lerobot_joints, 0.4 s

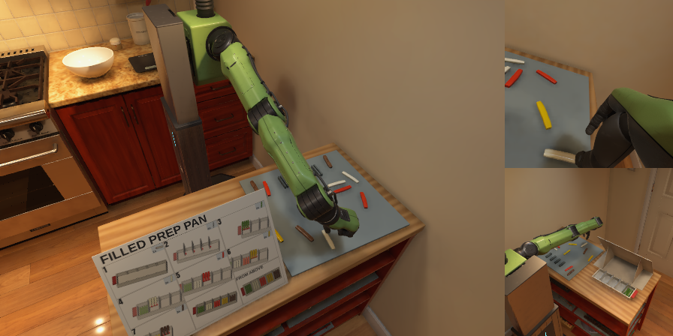R joints -53 79 15 70 102, 132 -775 93, 4 16 -99, 93 -36 -2, 17, tips 15 25 125, 15 69 126, 7 43 74, -10 40 66. Torso joints 691. Base. Camera -298 -1119 830, 30 65 -69, 90 -44 -1
{"j1.pos": -52.7, "j2.pos": 79.3, "j3.pos": 14.7, "j4.pos": 69.7, "j5.pos": 102.0, "grip.pos": 17, "thumb_x.pos": 15.1, "thumb_y.pos": 24.5, "thumb_z.pos": 124.7, "index_x.pos": 15.1, "index_y.pos": 68.6, "index_z.pos": 125.9, "middle_x.pos": 6.6, "middle_y.pos": 43.5, "middle_z.pos": 74.0, "ring_x.pos": -9.7, "ring_y.pos": 40.0, "ring_z.pos": 66.1, "t1.pos": 690.7, "forward.pos": 0.0, "left.pos": 0.0, "turn_left.pos": 0.0}

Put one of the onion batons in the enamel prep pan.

{"j1.pos": -52.7, "j2.pos": 79.1, "j3.pos": 15.0, "j4.pos": 69.4, "j5.pos": 101.8, "grip.pos": 17, "thumb_x.pos": 15.3, "thumb_y.pos": 24.3, "thumb_z.pos": 124.7, "index_x.pos": 14.9, "index_y.pos": 68.8, "index_z.pos": 125.9, "middle_x.pos": 6.5, "middle_y.pos": 43.4, "middle_z.pos": 74.1, "ring_x.pos": -9.7, "ring_y.pos": 40.0, "ring_z.pos": 65.3, "t1.pos": 688.7, "forward.pos": 0.2, "left.pos": 0.0, "turn_left.pos": 0.0}
